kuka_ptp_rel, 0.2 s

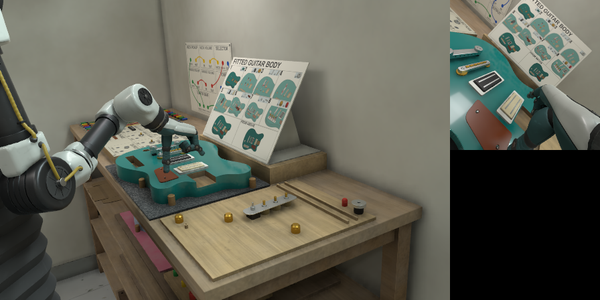R joints -3 11 111 -15 -71 36, 430 -345 932, 11 -7 -99, 84 -53 13, 72, tips 15 -12 123, 15 106 124, 6 44 74, -10 41 66, -21 39 59. Torso joints 457. Base. Camera -507 -783 1272, 90 31 -30, 30 -95 -7

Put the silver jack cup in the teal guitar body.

PTP_REL {A1 0.10, A2 -0.21, A3 -0.04, A4 -0.19, A5 -0.05, A6 -0.14}
SET_base({forward -11.8, left -29.6, turn_left 2.56})
